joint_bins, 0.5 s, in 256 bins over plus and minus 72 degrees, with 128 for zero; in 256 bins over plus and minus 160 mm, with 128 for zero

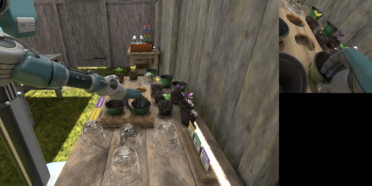R joints 52 49 -89 90 37 -11 31, 555 -108 88, 19 19 -96, 74 62 27, 22, tips 15 28 125, 21 65 125, 4 65 125, -12 65 121, -28 67 109. Torso joints 853. Base. Camera 526 -764 470, 8 90 -43, 100 -9 -1

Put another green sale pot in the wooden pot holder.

134 124 131 136 127 113 134 61 128 128 128 128 128 128 128 130 128 128 129 128 128 129 128 128 128 128 128
